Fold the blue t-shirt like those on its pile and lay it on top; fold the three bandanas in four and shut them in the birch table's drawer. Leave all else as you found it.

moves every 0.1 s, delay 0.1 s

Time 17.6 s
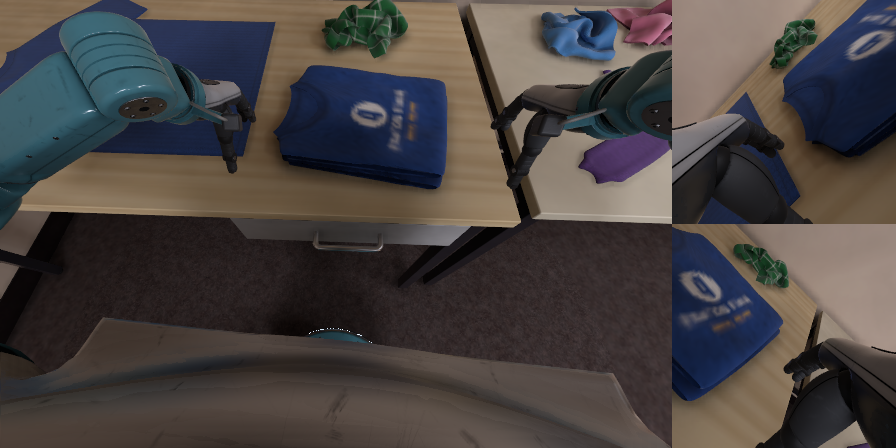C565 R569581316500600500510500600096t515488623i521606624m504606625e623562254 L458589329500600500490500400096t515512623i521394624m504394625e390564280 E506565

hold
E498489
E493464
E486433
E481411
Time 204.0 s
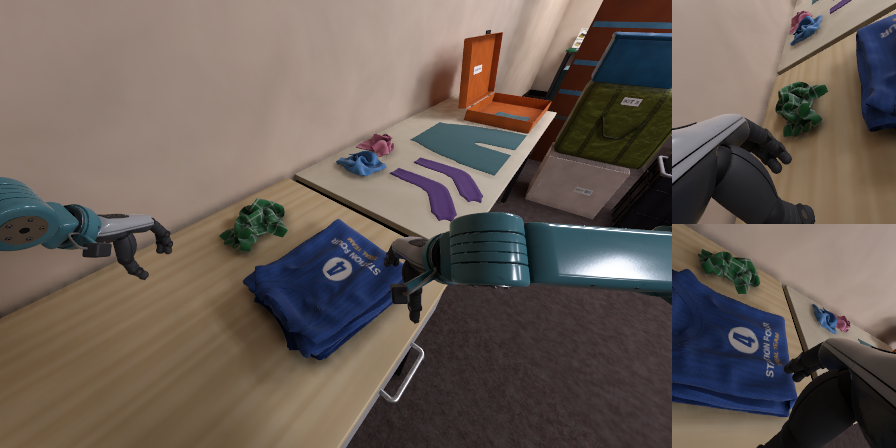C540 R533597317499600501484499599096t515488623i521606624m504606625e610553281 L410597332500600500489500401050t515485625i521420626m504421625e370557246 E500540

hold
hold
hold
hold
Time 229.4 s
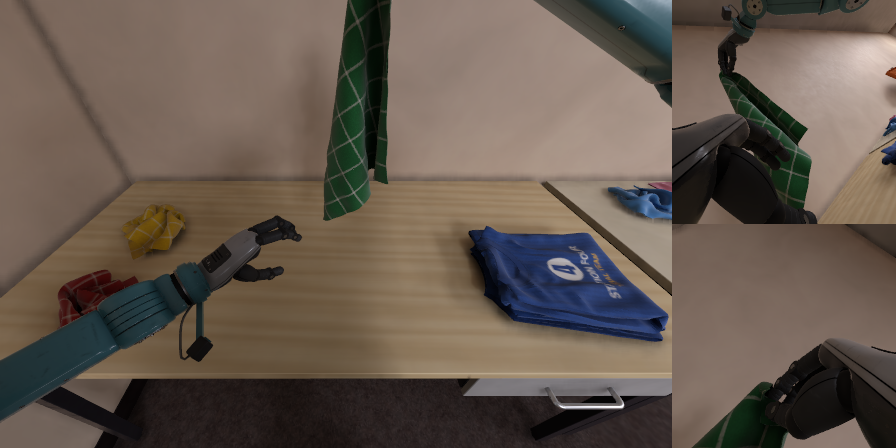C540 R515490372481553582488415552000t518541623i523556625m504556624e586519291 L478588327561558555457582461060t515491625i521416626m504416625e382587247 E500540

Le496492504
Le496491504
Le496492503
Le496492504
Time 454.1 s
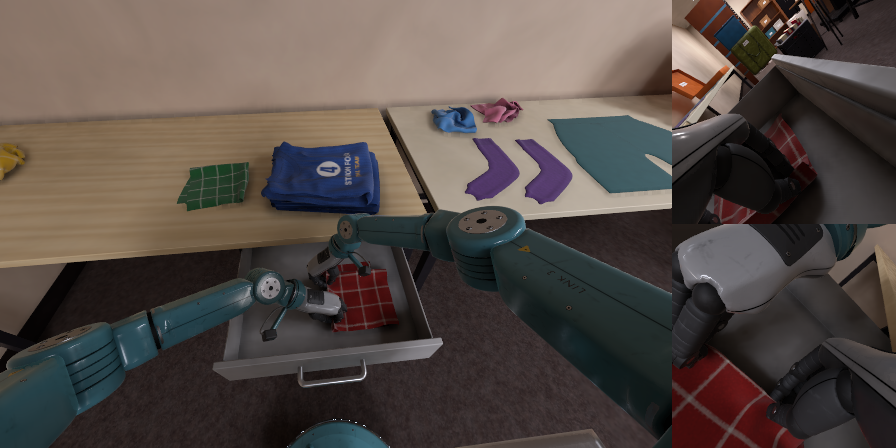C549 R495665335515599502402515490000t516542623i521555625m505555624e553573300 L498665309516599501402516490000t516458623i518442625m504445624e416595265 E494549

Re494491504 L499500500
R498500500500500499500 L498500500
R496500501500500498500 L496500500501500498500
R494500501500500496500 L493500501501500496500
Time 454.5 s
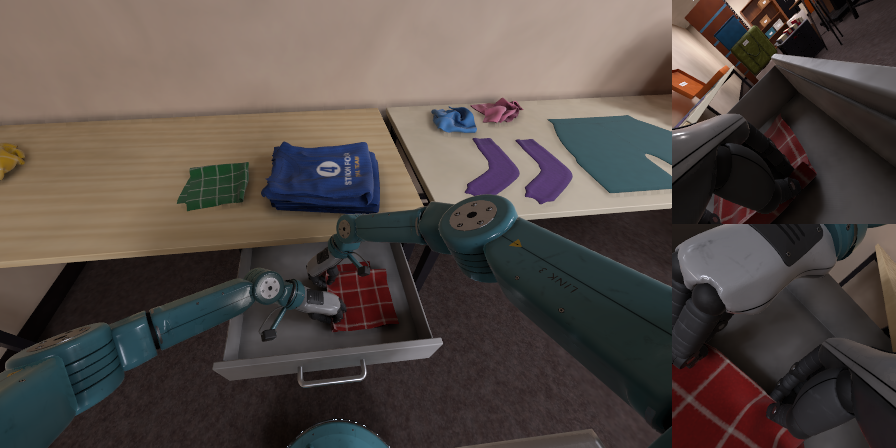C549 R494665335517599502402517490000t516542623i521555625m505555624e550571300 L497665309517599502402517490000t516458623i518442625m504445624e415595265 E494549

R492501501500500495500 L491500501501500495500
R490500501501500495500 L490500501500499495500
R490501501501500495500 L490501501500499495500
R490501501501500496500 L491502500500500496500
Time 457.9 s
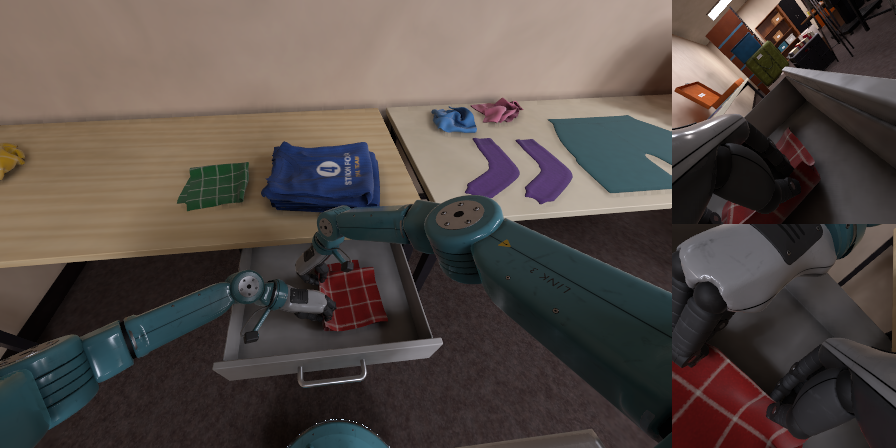C549 R489661335526597503404526490000t516542623i521555625m505555624e545570299 L492661308526596503404526490000t516457623i518442625m504445624e409595261 E494549

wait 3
R499499500
hold
R499500500
hold
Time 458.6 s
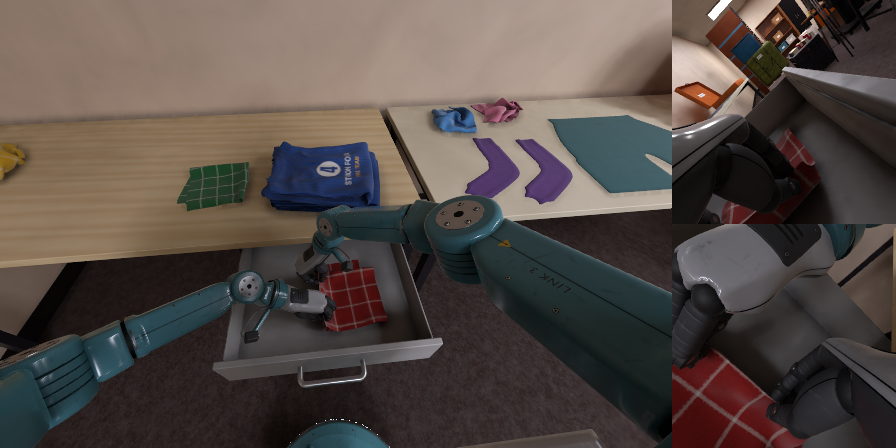C549 R489661335526597503404526490000t516542623i521555625m505555624e545570299 L492661308526596503404526490000t516457623i518442625m504445624e409595261 E494549

hold
hold
R504495501500500501500 L504495500500500501500
R508489501500500502500 L508489500500500502500
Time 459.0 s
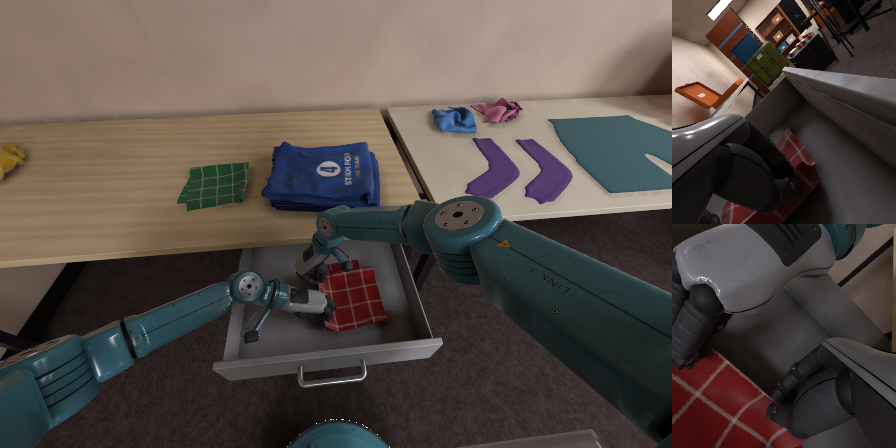C549 R490660335526597503404526490000t516542623i521555625m505555624e546570300 L493660308526597503404526490000t516457623i518442625m504445624e409595262 E494549

R514483501499500503500 L513483501500500503500
R517479501499500504500 L517479501499500504500
R519477502500500504500 L520478501499500504500
R521478502500500503500 L521478502499500503500
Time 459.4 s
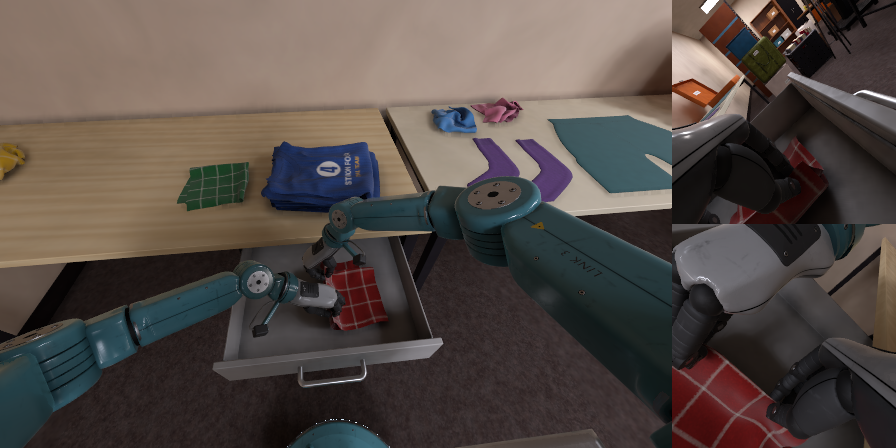C549 R496652335521598503403521490000t516542623i521555625m505555624e558563304 L499652309521598502403521490000t516457623i518442625m504445624e410591267 E494549

R522480502499500502500 L521479502500500502500
R522480502499500502500 L521479502500500502500
R521480502499500502500e526484501 L522480502500500502500
R521480502499500502500e525484500 L522480502500500502500e514490515
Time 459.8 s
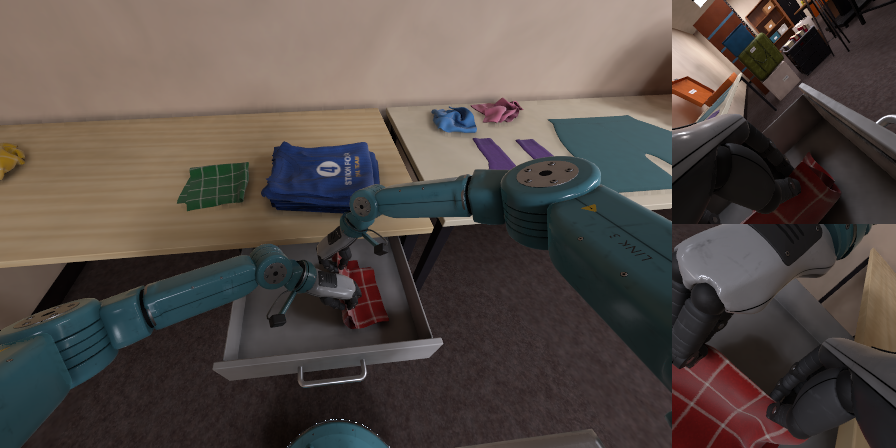C549 R506642336517599502402517490000t516542623i521555625m505555624e570556305 L509643310517599502402517490000t516458623i518442625m504445624e415588273 E494549

R522480502499500502500e524486499 L522479502500500502500
R522480502499500502500 L521479502
R522480502500500502500 L521480502499500502500
R521479503500500502500 L521479502
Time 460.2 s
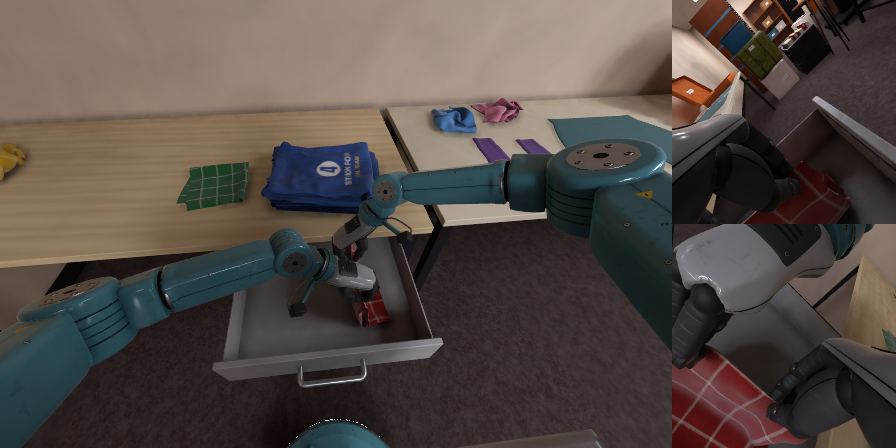C549 R514635337514599502402515490000t516542623i521555625m505555624e581551304 L517635310515599501402515490000t516458623i518442625m504445624e422584278 E494549

R520478503 L521478502500500502500
R520478502499500501500 L520478502
R519478502 L519478502500500501500
R519478502499500502500 L519478502500500501500
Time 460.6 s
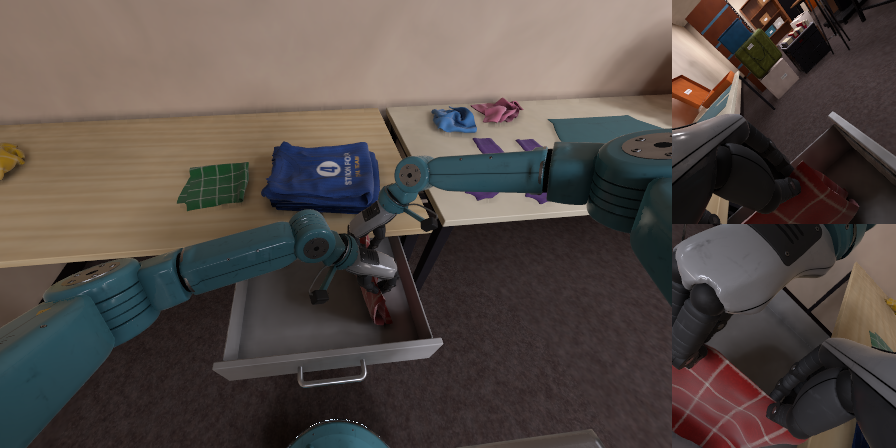C549 R522626338513599502401513490000t516542623i521555625m505555624e590546301 L525626311513599501401513490000t516458623i518442625m504445624e429580283 E494549

R519478502e517487493 L519477502500500502500
R519478502500500501500 L520478502
R522483502500500501500 L522482502
R525489502 L525489502
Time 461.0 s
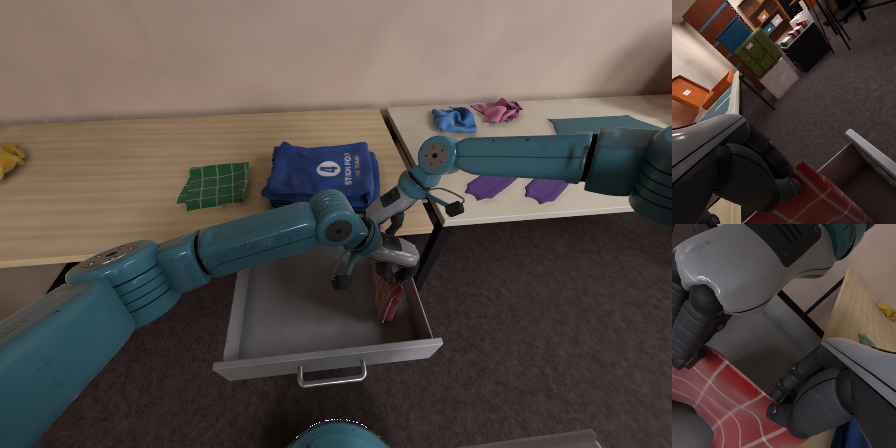C549 R532617339510599501401510490000t516542623i521555625m505555624e598542298 L535616312511599501401511490000t516458623i518442625m504445624e437575287 E494549

R522493502 L522493502e521490505
R516495502 L516495501e515489505
R508498501 L508497501
R503500501 L503500500500500500500
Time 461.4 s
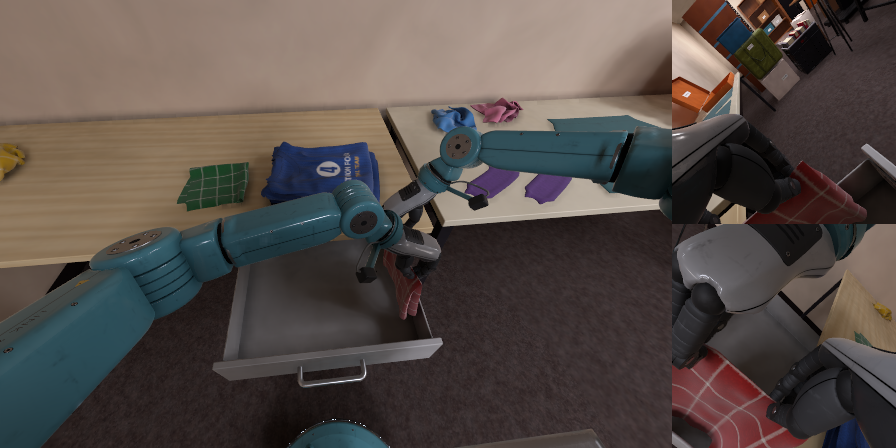C549 R537615339510599501401510490000t516542623i521555625m505555624e602542295 L541615313511599501401511490000t516458623i518442625m504445624e444572288 E494549

hold
R500500500
hold
hold
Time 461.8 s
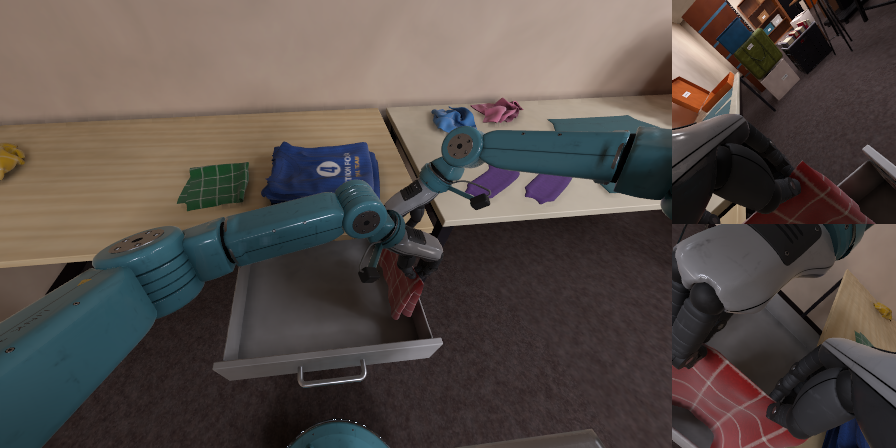C549 R538615339510599501401510490000t516542623i521555625m505555624e602542295 L541615313511599501401511490000t516458623i518442625m504445624e444572288 E494549

hold
hold
hold
hold
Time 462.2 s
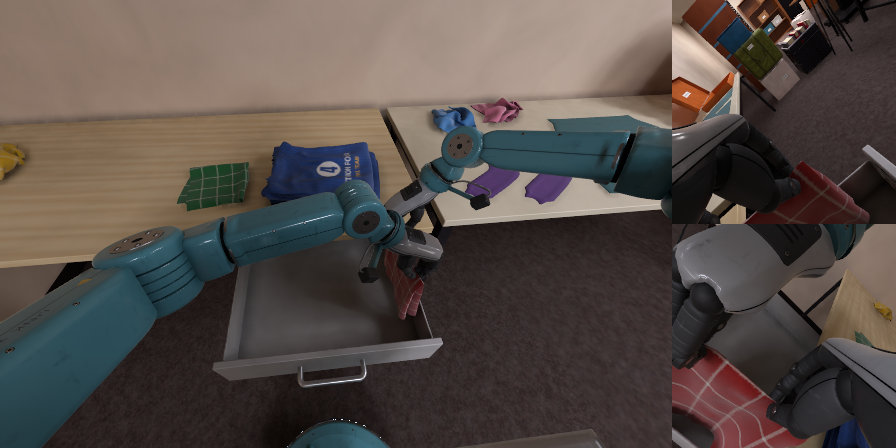C549 R538615339510599501401510490000t516542623i521555625m505555624e602542295 L541615313511599501401511490000t516458623i518442625m504445624e444572288 E494549

hold
hold
hold
hold
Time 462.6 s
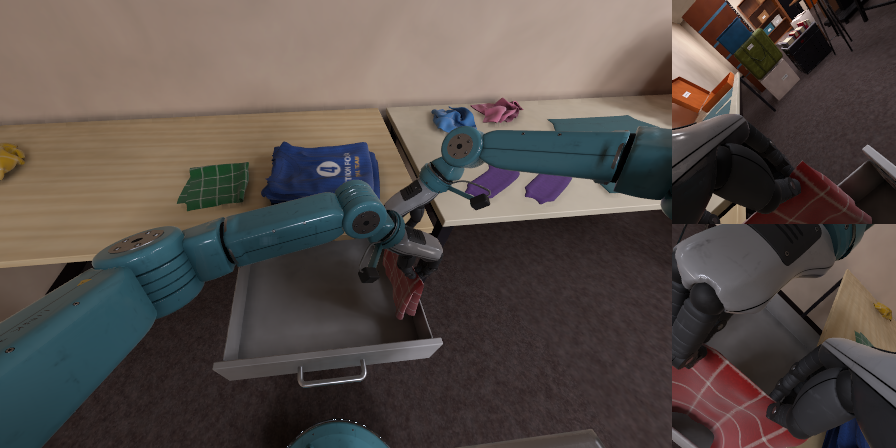C549 R538615339510599501401510490000t516542623i521555625m505555624e602542295 L541615313511599501401511490000t516458623i518442625m504445624e444572288 E494549

hold
hold
R501503500500500499500 L500504500
R501508500 L501508500500500499500e499499501
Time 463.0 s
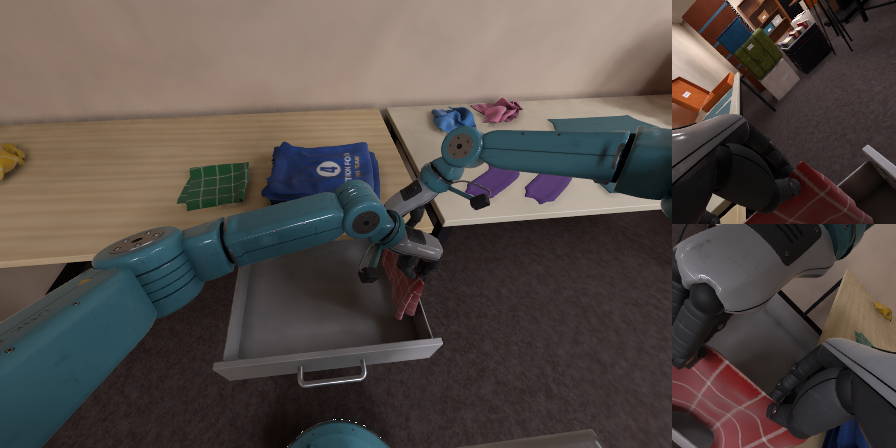C549 R538615339511599501401511490000t516542623i521555625m505555624e602542295 L541616313511599501401511490000t516458623i518442625m504445624e444572288 E494549

R502513500500500499500 L502513500
R502516499500500498500 L502516500500500498500
R500517499500500498500 L500517499500500498500
R497516499501500498500 L497516499501500498500
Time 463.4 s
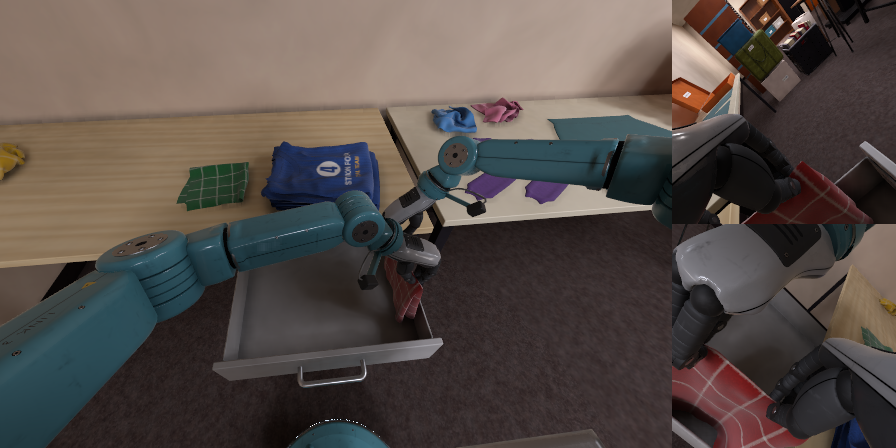C549 R538621339513599501401513490000t516542623i521555625m505555624e601544296 L541622312513599501401513490000t516458623i518442625m504445624e444574287 E494549

R492514499501500498500e491502505 L492514499501500498500
R488512498 L488512498500500498500
R485509498500500499500 L484510498
R484508498500500499500 L484508498500500499500
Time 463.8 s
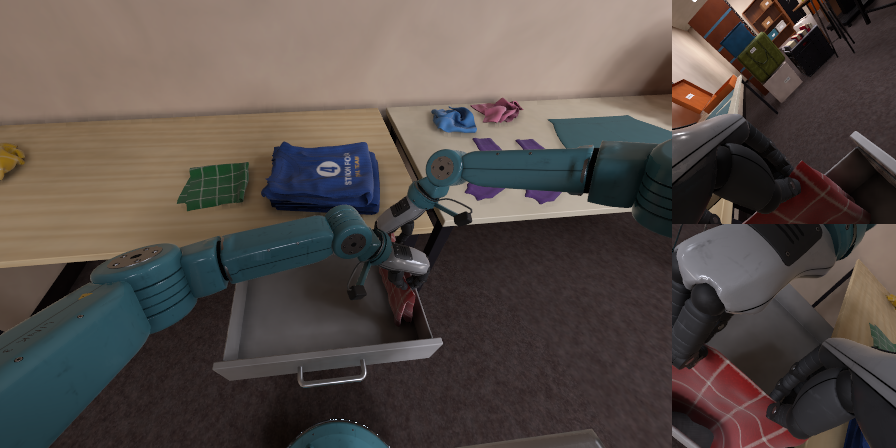C549 R534627338515599502402515490000t516542623i521555625m505555624e597546298 L537627312515599501402515490000t516457623i518442625m504445624e439578285 E494549

R483507499 L484507498
R482506498500500499500 L483506498500500499500
R482506498 L482506498
R483506498 L482506498
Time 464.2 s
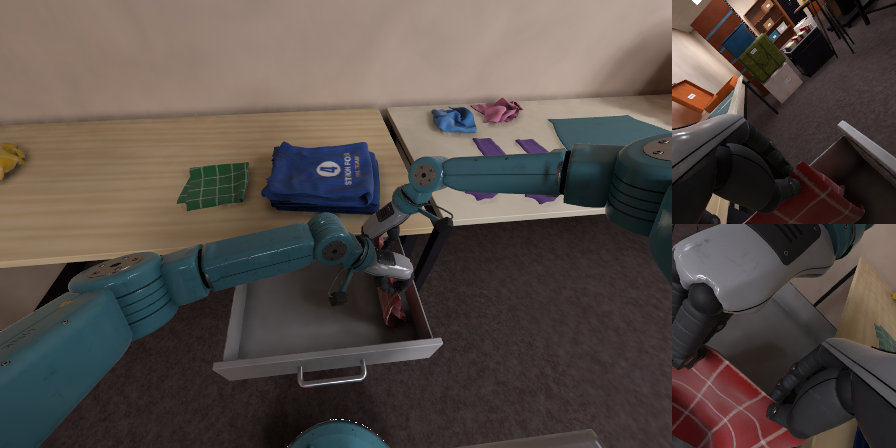C549 R526630337517599501402517490000t516542623i521555625m505555624e591547301 L529630311517599502402517490000t516457623i518442625m504445624e432580283 E494549

R483506498e486500506 L483506498
R483505499 L483506499
R484507499501500499500 L484508499
R485510498 L485510498500500499500
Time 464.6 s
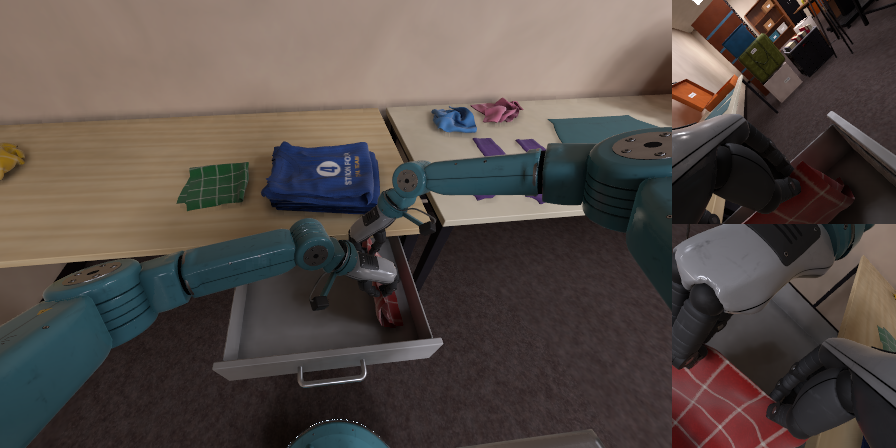C549 R519633337517598502402518490000t516542623i521555625m505555624e585548303 L522633310517599502402517490000t516457623i518442625m504445624e426581281 E494549

R486511498500500500500 L486511498
R486511499 L486511499
R486512499 L486511499
R487511499 L486512498e490500496
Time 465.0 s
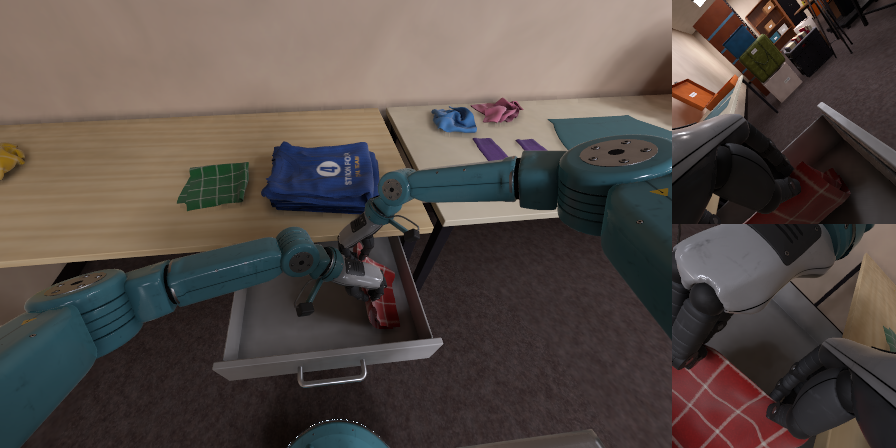C549 R514637336517599502402517490000t516542623i521555625m505555624e580552304 L517637310518598502402518490000t516457623i518442625m504445624e421583278 E494549

R489509499 L489510498e492500497
R492507499 L492506500
L496504499
R499501500 L499501500
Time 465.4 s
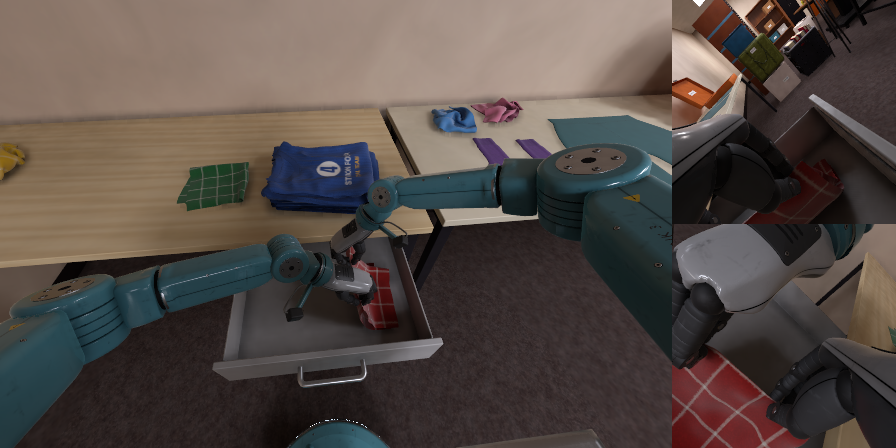C549 R510640336517599502402517490000t516542623i521555625m505555624e576554304 L513640309518598502402518490000t516457623i518442625m504444624e418584277 E494549

hold
hold
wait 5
R498502500 L498503500
R495506500 L495506499
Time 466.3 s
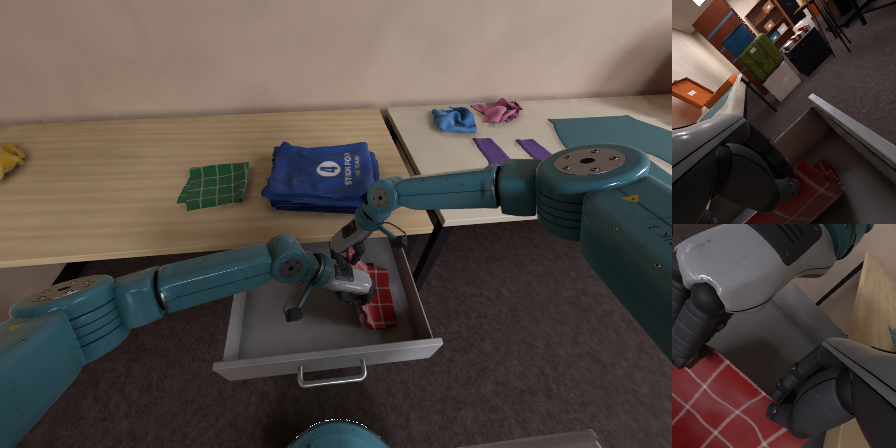C549 R510640336517599502402517490000t516542623i521555625m505555624e576554305 L513640309518598502402518490000t516457623i518442625m504444624e418584277 E494549

R492510499500500499500 L492510499
R490512499 L490512499500500499500
R489513499 L489514499
R488514498500500499500 L489514498
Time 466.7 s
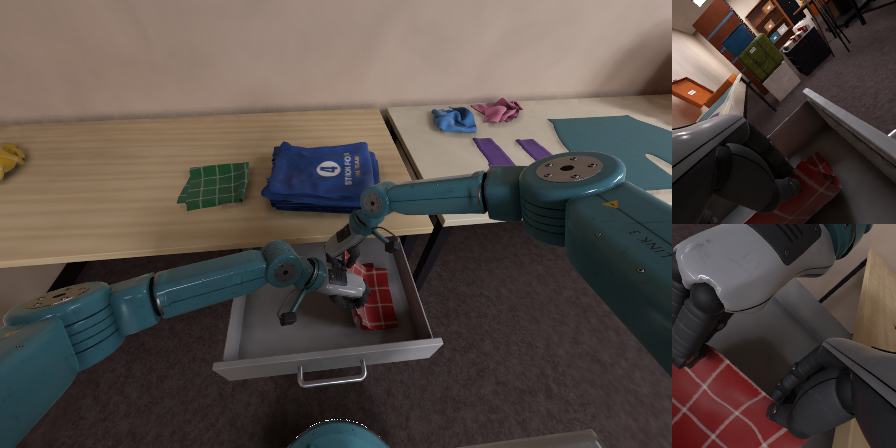C549 R506645335518598502402518490000t516542623i521555625m505555624e571558305 L509645309518598502402518490000t516457623i518442625m504445624e416586275 E494549

R489514499 L489513498500500499500
R489513499 L489514499
R489513499501500499500 L489514499
R490513499 L490514499500500499500
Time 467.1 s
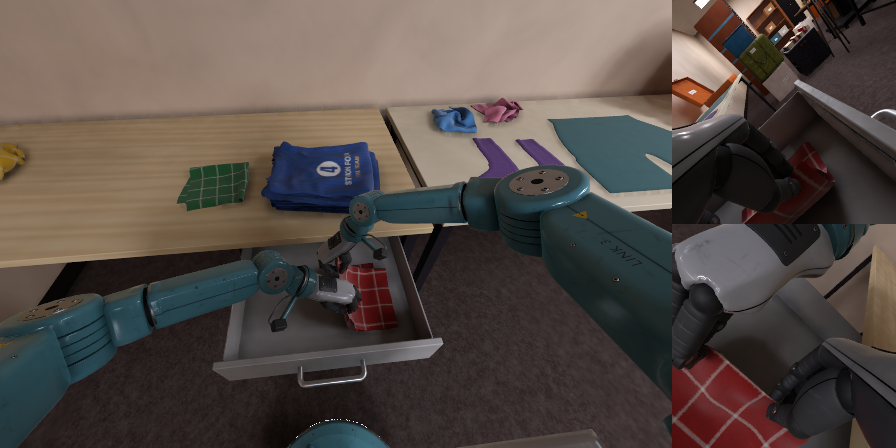C549 R501651335520598502402520490000t516542623i521555625m505555624e565562304 L504652308519598502402519490000t516457623i518442625m504444624e414588272 E494549

R489514498e484508498 L489513499
R489514499 L489513499
R489514499500500499500 L489514498500500499500
R490514499 L490515499
